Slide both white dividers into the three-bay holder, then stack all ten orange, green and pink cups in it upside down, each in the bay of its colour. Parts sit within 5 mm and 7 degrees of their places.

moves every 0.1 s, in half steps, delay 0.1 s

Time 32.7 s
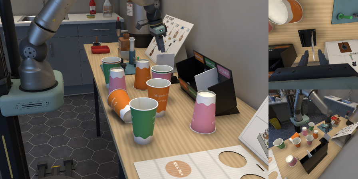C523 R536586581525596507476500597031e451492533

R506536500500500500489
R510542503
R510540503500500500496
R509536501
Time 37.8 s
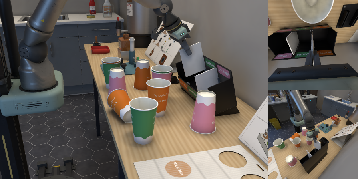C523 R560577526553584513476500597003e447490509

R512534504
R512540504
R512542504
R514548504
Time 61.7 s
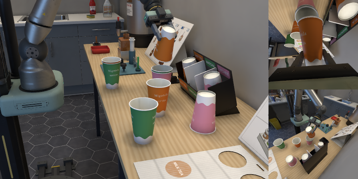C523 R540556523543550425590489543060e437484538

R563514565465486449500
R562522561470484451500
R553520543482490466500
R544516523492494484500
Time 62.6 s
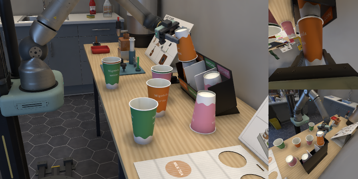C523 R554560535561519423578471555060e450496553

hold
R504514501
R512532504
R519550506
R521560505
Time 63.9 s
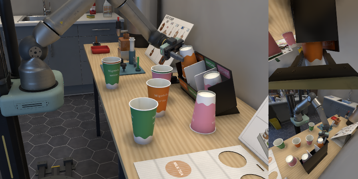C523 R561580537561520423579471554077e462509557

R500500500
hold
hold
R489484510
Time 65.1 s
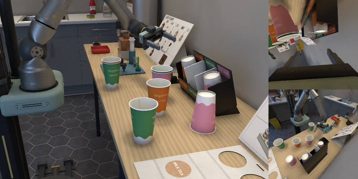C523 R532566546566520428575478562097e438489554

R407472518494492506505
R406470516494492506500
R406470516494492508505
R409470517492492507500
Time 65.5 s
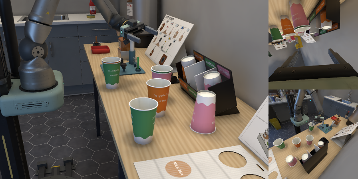C523 R509559550570521432571486569107e422480548

R409476517492492507500
R409496517494492506500
R412516516494494506500
R422544515494494506500
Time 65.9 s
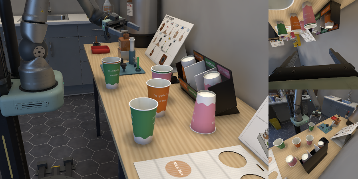C523 R491557553574521435567493574107e411476543

R433568513496494506500
R440578510495496504500
R445576511495496504500
R458560508
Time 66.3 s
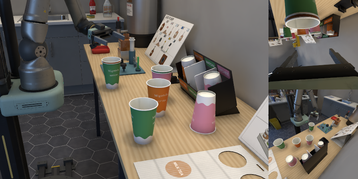C523 R475573556576520438563499578107e416480554

R474542505499498503500
R487522500
hold
R500500500
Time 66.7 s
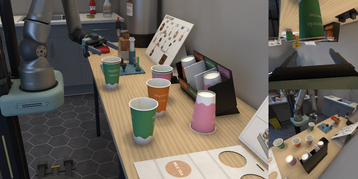C523 R471579557576521439562500578107e418483559

hold
hold
hold
R510518492
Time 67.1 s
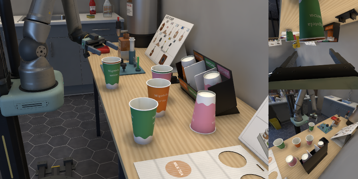C523 R471579557576521439562500578107e418483559

R519536487
R521540486
R517532488
R510520492
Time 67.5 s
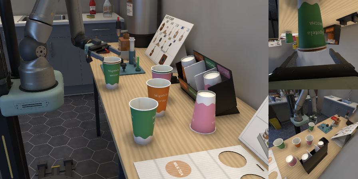C523 R475586554576521439563500578107e425487565

R503508497
hold
hold
R500500500500500500474
hold
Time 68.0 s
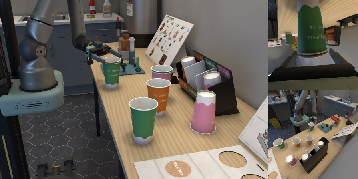C523 R476587553576521439563500578107e425488566

hold
hold
hold
hold
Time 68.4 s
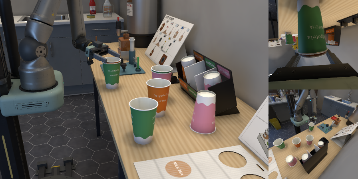C523 R476587553576521439563500578082e425488566

R500476500
R500450500
R499424498
R500406500
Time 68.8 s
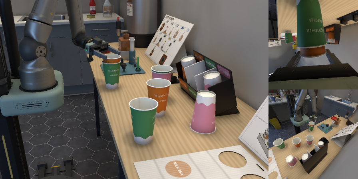C523 R476577554576521439562500578082e418482556

R500396500500500500497
R502396499497500503496
R507402502491502512509
R510416503488504521500
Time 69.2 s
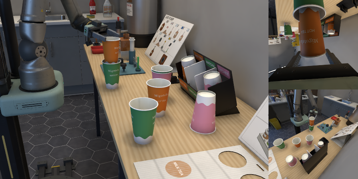C523 R476554554575523438563505578080e403474537

R507454502491502516500
hold
hold
R500500500
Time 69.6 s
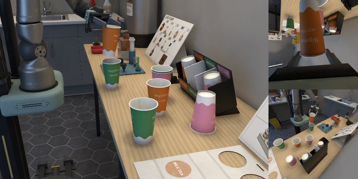C523 R477549554573526436563513577081e400474533

hold
R500500500499500503500
R509486501492502520500
R518470504483504542500
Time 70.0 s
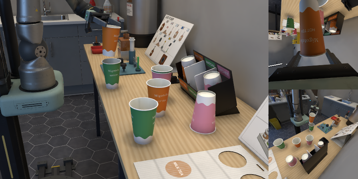C523 R478546554569530434562523575081e399473532

R524480508479502556500
R524502508479500560500
R524516508483496561500
R525522510488492562500
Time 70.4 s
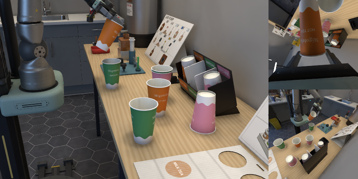C523 R483546556553547429545555570081e403474535

R525526510490488563500
R525530510494486561500
R525530510499484562500
R526532514502480561500
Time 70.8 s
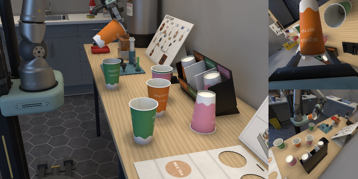C523 R489553559531566432501571570081e412476540

R529532515508476559500
R528532513512472557500
R528532513515468554500
R531532517520466550500
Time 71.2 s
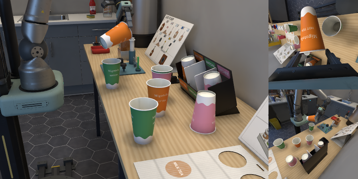C523 R496561562512582444457555571081e421479543

R532532518524464545500
R532534518527460541500
R533534520530456536500
R536538519532454531500
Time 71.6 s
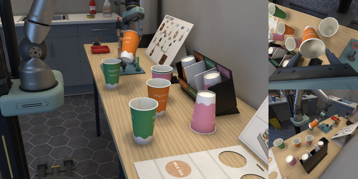C523 R502567566501592462427526563081e430482542

R534550518533454522500
R534564518532456514500
R524582515524464508500
R518596509516476503500
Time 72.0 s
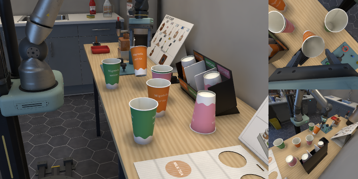C523 R510584570497599484407503537080e440486540

R508574506509488501500
R503530501
hold
hold
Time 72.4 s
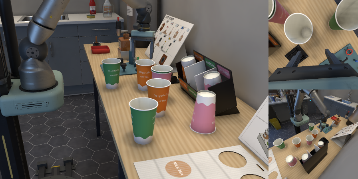C523 R510591570497599487406501534080e444488540

R500500500500500500500
hold
hold
R499484492506502498500
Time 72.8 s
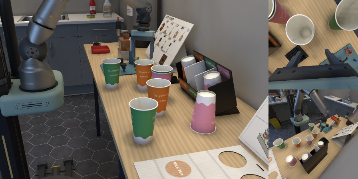C523 R510591570497599487406501534080e444488540

R496468482516504497506
R490466465533508491500
R490476453544510487508
R488484443551512482500
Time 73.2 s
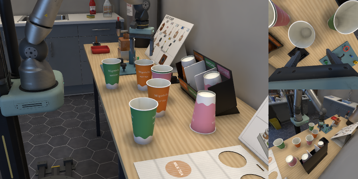C523 R509584562505599514408499540094e434481530

R488492443552512480508
R489494438551512476500
R491496438550514474506
R491498438548514473500
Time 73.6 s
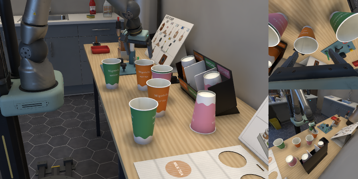C523 R506583548526584549413499549108e422477518

R493502443543512472500
R497512456533510478500
R499518473518506485500
R500512489508502493500
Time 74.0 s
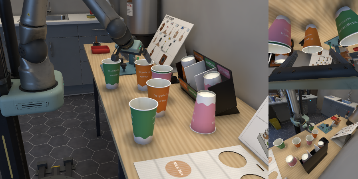C523 R505586539540567562416500554108e422478509

R499504498
hold
hold
R507514513
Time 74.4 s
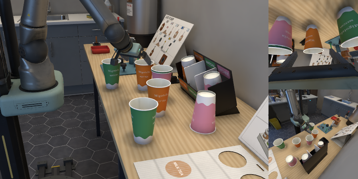C523 R505587540541567562416500554108e422479508

R515528524
R521536529
R520538531
R520540533
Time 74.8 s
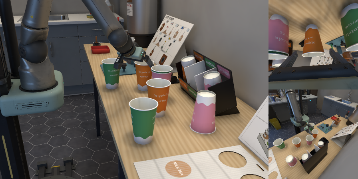C523 R509594545540567562416500554108e431482505

R521540535
R519534529
R514524521
R508514512
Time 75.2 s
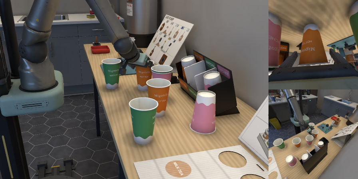C523 R513601552540567562416500554108e440487502

hold
hold
R500500500500500500462
hold
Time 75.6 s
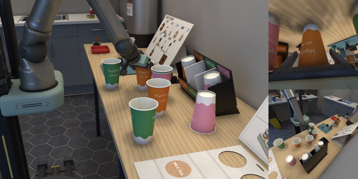C523 R514602552540567562416500554096e441488502

hold
hold
hold
hold
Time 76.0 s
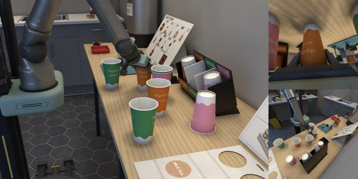C523 R514602552540567562416500554073e441488502

hold
R498486501493500505500
R496472501484498510500
R494478502474494518500
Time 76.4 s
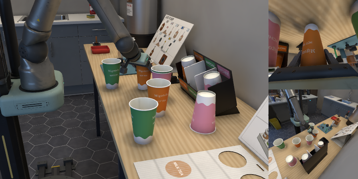C523 R513598553536574557415500553071e437485507

R498492501464492523500
R498500501454492527500
R496504499449492529500
R496512495447492529500
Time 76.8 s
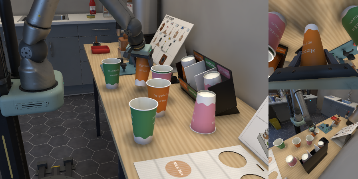C523 R512598553515594529412500547071e436482523

R496518495445492530500
R496526495442490529500
R496530495442490527500
R496532495441490525500
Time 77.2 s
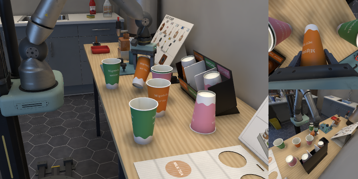C523 R512603552496600492409500541071e444488540

R496532495441490525500
R496536495445492524500
R499540496450492520500
R499540498465494515500
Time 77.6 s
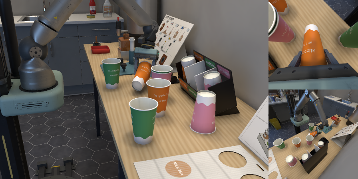C523 R511612551482584449406500535071e455502558

R498536501483496506500
R497526499
R497514499500500500500
R500504500500500500525
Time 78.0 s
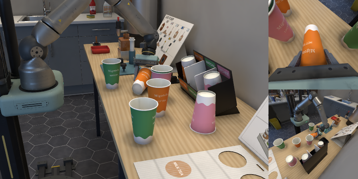C523 R511616550481582446406500534072e458508562

hold
R500500500
hold
hold
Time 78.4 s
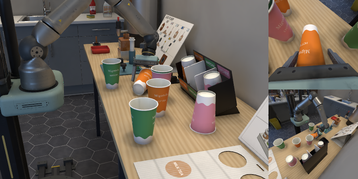C523 R511616550481582445406501534096e458508562

hold
R499476496
R497448491503500501500
R495422487503502501500
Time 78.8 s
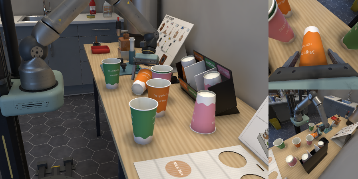C523 R510608549481582446406500534096e456504560

R495410485506502500500e458450472
R485428486530504500500
R474456486552504498500
R477476483561504487500
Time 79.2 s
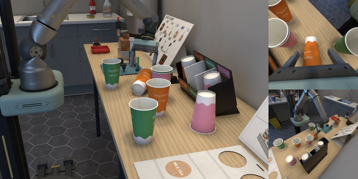C523 R507595545482594471407492535096e446491548

R478486485558502473500
R479488482550500461500
R483492481542500449497
R486506477528500441500
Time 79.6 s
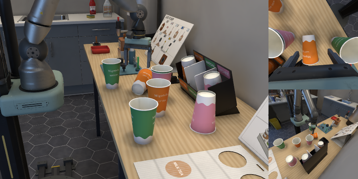C523 R503593541514599507407511535093e427479531

R489522474514500442500
R493534481505500460500
R496540489500502481500
R501528496497502492500
